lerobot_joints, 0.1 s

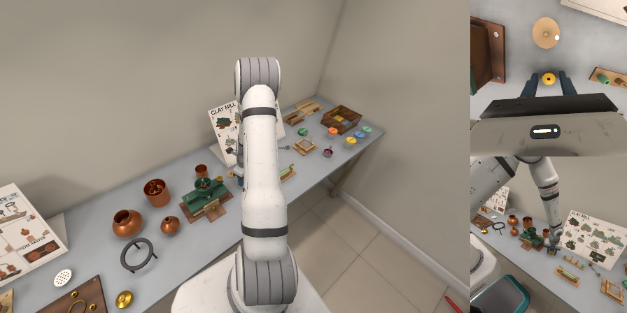R joints 28 46 116 0 18 -53, 471 -217 17, 0 0 -100, 43 -90 0, 43. Torso joints 518. Base. Camera -7 110 790, 59 -35 -73, -50 -86 0
{"j1.pos": 27.8, "j2.pos": 45.8, "j3.pos": 116.2, "j4.pos": -0.1, "j5.pos": 17.8, "j6.pos": -53.0, "grip.pos": 39, "t1.pos": 518.1, "forward.pos": 0.0, "left.pos": 0.0, "turn_left.pos": 0.0}

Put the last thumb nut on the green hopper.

{"j1.pos": 27.8, "j2.pos": 45.8, "j3.pos": 116.1, "j4.pos": -0.2, "j5.pos": 17.8, "j6.pos": -53.0, "grip.pos": 14, "t1.pos": 518.1, "forward.pos": 0.0, "left.pos": 0.0, "turn_left.pos": 0.0}
